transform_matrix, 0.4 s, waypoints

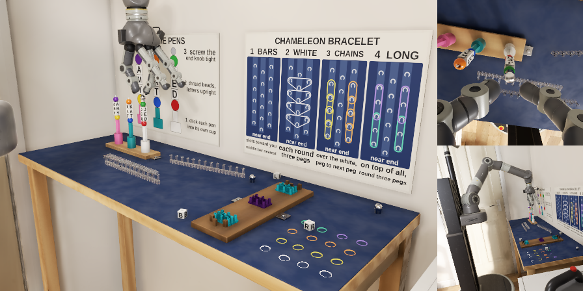R 624 128 207, 0 0 -100, -1 -100 0, 21, tips 0 -23 176, 30 124 157, 0 21 178, -30 124 157. Base. Camera -156 -706 336, 78 57 -26, 59 -81 0
matrix: 1.000 -0.008 0.003 0.624 -0.008 -1.000 -0.003 0.128 0.003 0.003 -1.000 0.207; gripper: 0.021; thumb: 0.000 -0.023 0.176; index: 0.030 0.124 0.157; middle: 0.000 0.021 0.178; ring: -0.030 0.124 0.157
base: 0.000 0.000 0.000

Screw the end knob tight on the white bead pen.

matrix: 0.619 0.785 -0.001 0.613 0.785 -0.619 0.001 0.130 0.000 -0.001 -1.000 0.208; thumb: 0.000 -0.024 0.176; index: 0.030 0.124 0.158; ring: -0.030 0.124 0.158
base: 0.000 0.000 -0.001
